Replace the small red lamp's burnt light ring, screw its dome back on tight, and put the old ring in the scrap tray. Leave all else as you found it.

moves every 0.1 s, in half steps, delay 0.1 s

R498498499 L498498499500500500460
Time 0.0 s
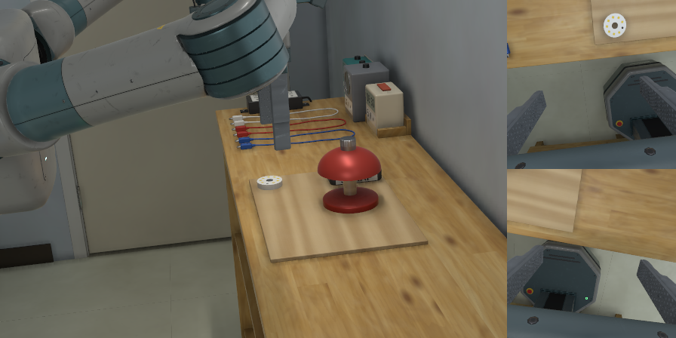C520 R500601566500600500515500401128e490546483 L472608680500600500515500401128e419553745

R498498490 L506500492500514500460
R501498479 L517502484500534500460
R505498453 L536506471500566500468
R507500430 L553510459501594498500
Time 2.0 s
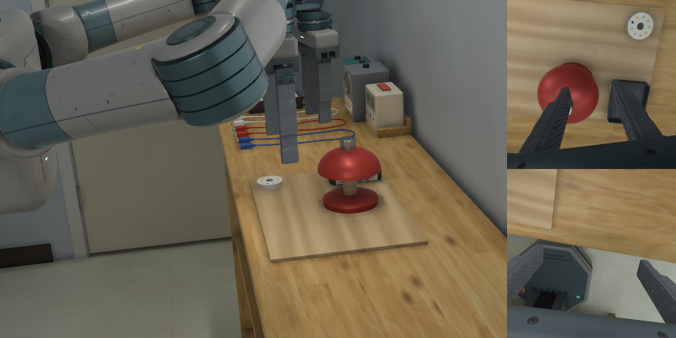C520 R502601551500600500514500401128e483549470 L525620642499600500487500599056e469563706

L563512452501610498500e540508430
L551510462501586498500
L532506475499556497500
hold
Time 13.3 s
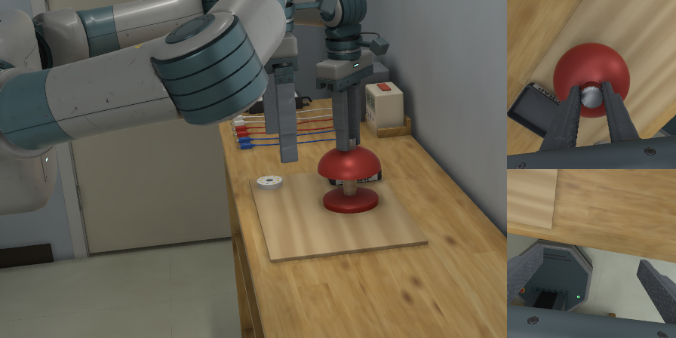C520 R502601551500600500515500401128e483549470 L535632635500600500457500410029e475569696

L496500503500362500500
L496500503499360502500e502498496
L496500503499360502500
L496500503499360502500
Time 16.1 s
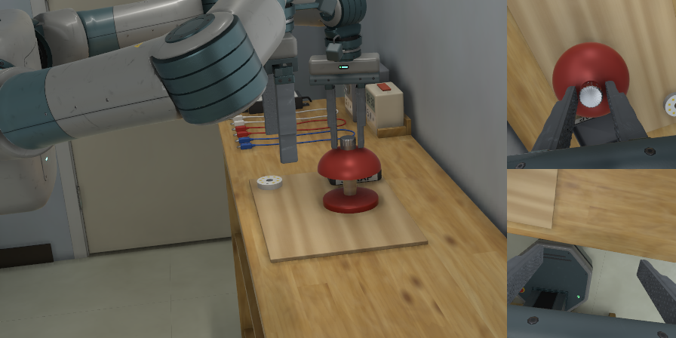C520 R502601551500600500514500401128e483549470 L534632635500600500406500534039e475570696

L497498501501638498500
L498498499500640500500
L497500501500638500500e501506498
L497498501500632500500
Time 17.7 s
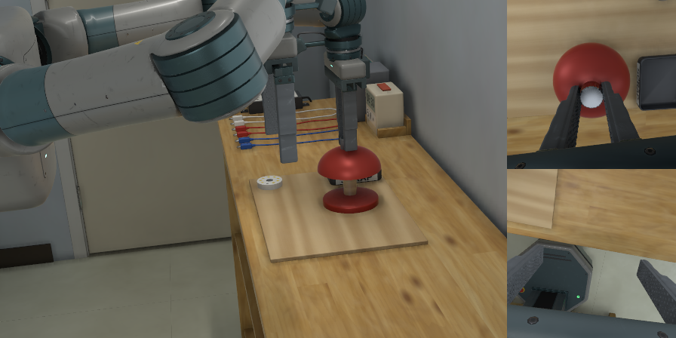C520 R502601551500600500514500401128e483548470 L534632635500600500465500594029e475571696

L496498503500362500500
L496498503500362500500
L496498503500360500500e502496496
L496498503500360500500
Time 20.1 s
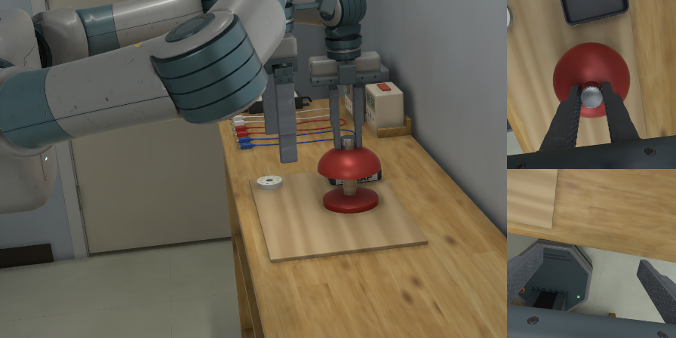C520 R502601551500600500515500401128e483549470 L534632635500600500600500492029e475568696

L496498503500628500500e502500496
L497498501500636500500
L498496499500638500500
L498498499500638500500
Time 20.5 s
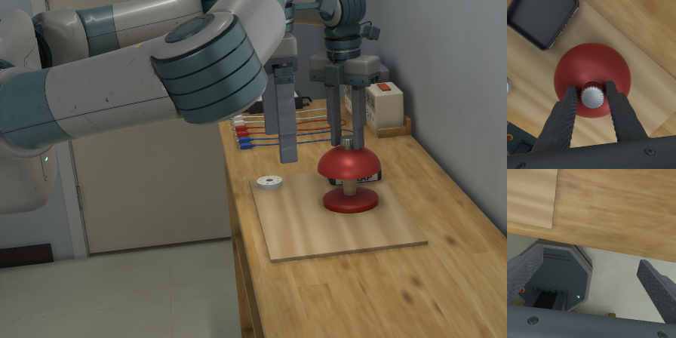C520 R502601551500600500514500401128e483549470 L534632635500600500565500424039e475568696

L497498501500638500500
L497498501500638500500e502504496
L497498501500638500500
L497498501500640500500
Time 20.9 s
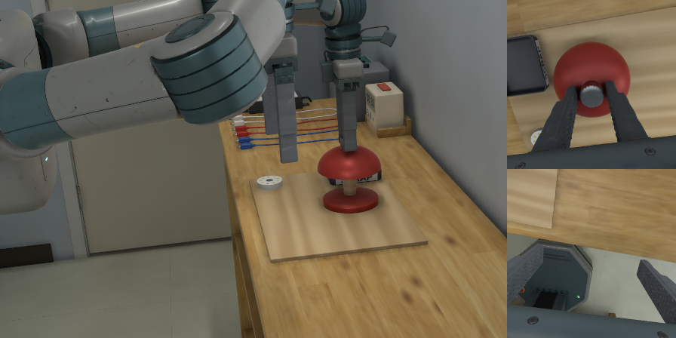C520 R502601551500600500514500401128e483549470 L534632635500600500489500401039e475569696

L497498501500640500500e502500496
L499498502500640500500
L499498502500638500500
L497498501500638500500
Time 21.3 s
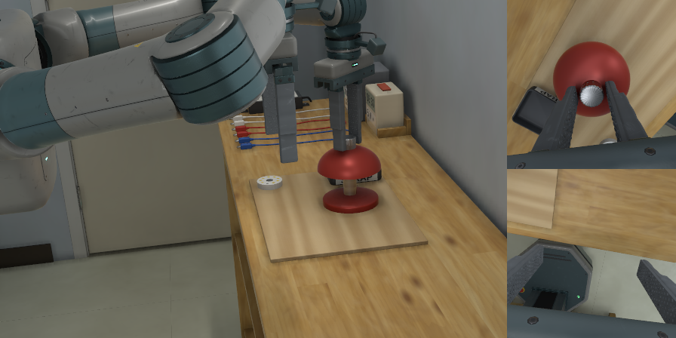C520 R502601551500600500515500401128e483549470 L534631635500600500419500441039e475569696

L497498501500638500500e502504496
L497500501500638500500
L497498501500638500500
L497498501500638500500e502502496
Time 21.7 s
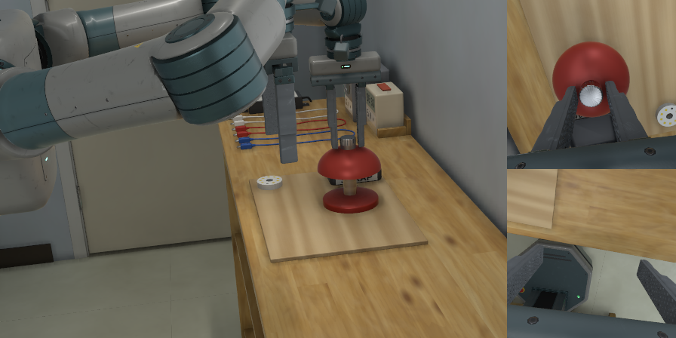C520 R502601551500600500514500401128e483549470 L534632635500600500402499519039e475570696

L497498501498640499500
L499498502498640499500
L497498501498638499500e500502500
L498498499501632498500
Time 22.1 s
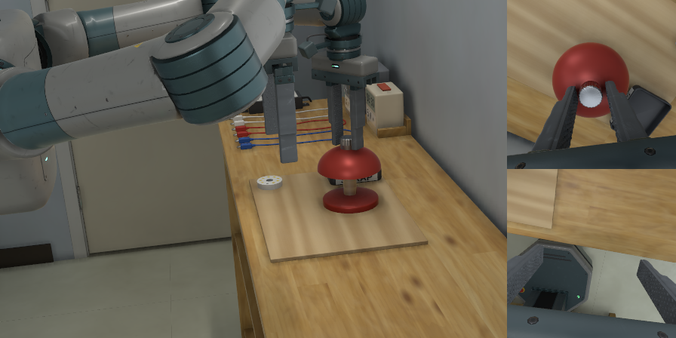C520 R502601551500600500514500401128e483549470 L534632635500600500448500586039e475570696

L498498499501618498500
L498498499500580500500
L497498501500540500500
hold
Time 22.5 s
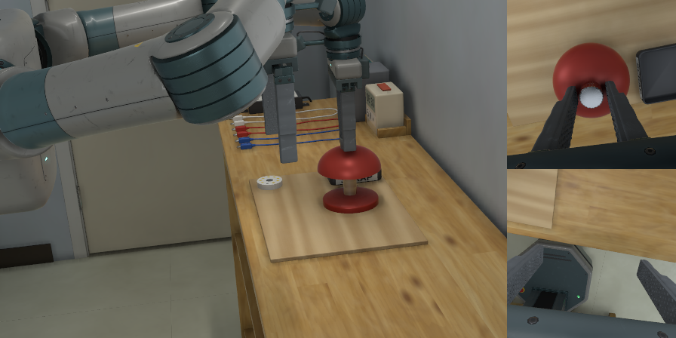C520 R502601551500600500515500401128e483549470 L534632635500600500500500600039e475570696

hold
hold
L499498502500466500461
L499500502500432500500
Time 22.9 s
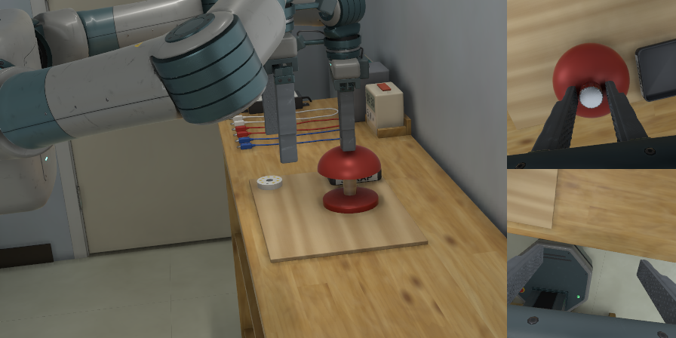C520 R502601551500600500514500401128e483549470 L534631635500600500497500600039e475570696

L497500501500396500500e502502496
L496500503500376500500
L497500501500364500500e503494495
L496500503500362500500
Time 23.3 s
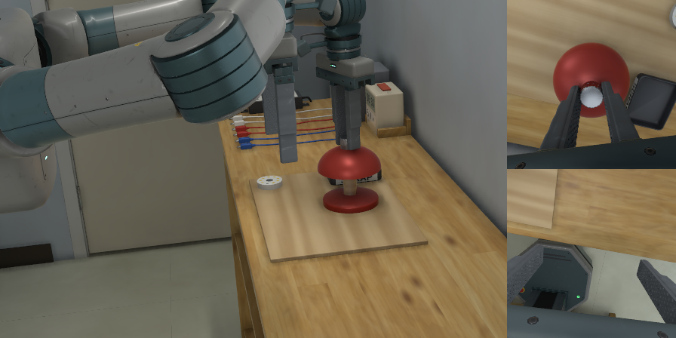C520 R502601551500600500514500401128e483548470 L534631635500600500435500576029e475570696

L496500503500360500500
L496500503500362500500
L496500503500360500500e501502498
L496500503500362500500
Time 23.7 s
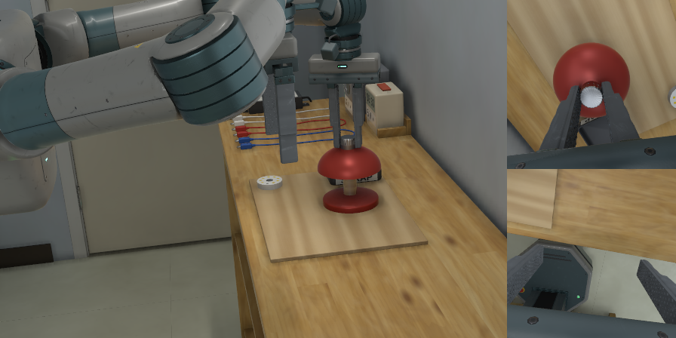C520 R502601551500600500514500401128e483549470 L535631635500600500400500504029e475570696

L496500503500360500500
L496500503500362500500e502498496
L496500503500360500500
L496500503500362500500
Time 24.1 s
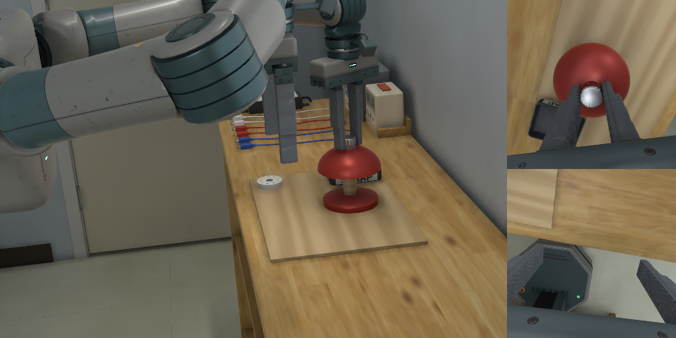C520 R502601551500600500514500401128e483549470 L535631635500600500430500429029e475569696

L496500503500360500500
L496500503500362500500e502496496
L496500503499362502500
L496500503499362502500
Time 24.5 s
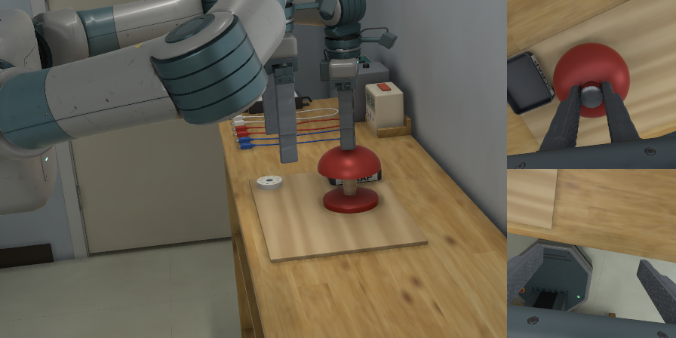C520 R502601551500600500514500401128e483549470 L535631635500600500505500400029e475569696

L496500503499360502500
L496500503500360500500e501502498
L496500503500360500500
L497500501500362500500e503492495
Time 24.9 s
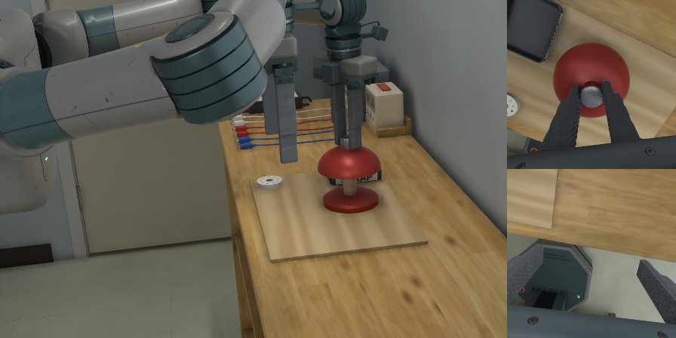C520 R502601551500600500515500401128e483549470 L535631635500600500577500437029e475569696

L497500501500362500500
L497500501500366500500
L497500501500384500500
L497500501500412500500
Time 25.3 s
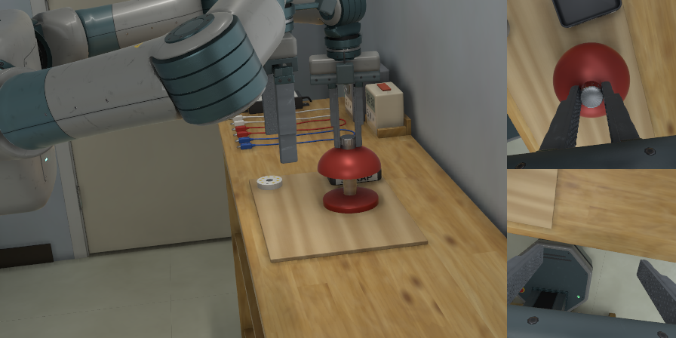C520 R502601551500600500514500401128e483549470 L534631635500600500599500510029e475568696

L497496501500446500500
L497492501
hold
hold
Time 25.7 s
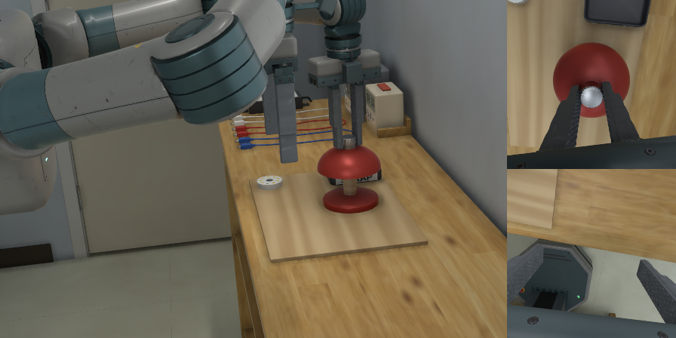C520 R502601551500600500514500401128e483549470 L534631635500600500594500534029e475568696

hold
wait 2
L497486501
L496470500500502500500
L490442493500506500500
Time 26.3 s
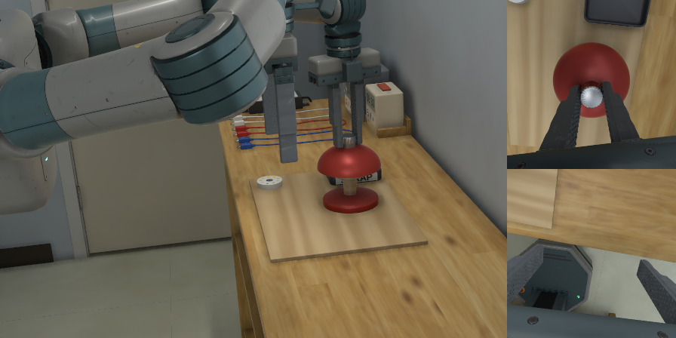C520 R502601551500600500515500401128e483549470 L534630635500600500594500533029e475567696

L479424483500512500500e500458491
L455426459500522500500e502458486
L431446436500532500500e502468486
L415486419500544500500e506490483
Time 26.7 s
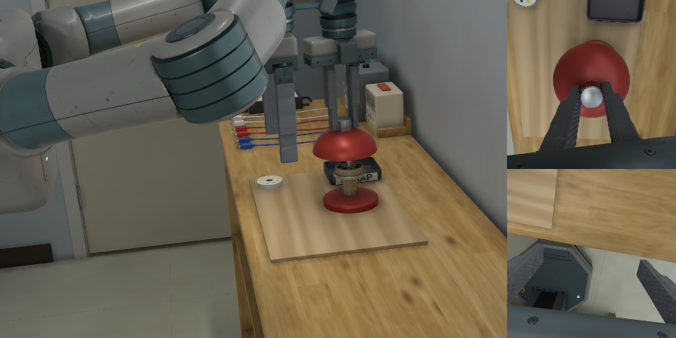C520 R502601551500600500515500401128e483549470 L530619631500600500597500525029e475560695

L409520417499554502500
L416558424499558502500
L427584434499556502500
L446606452499550502500
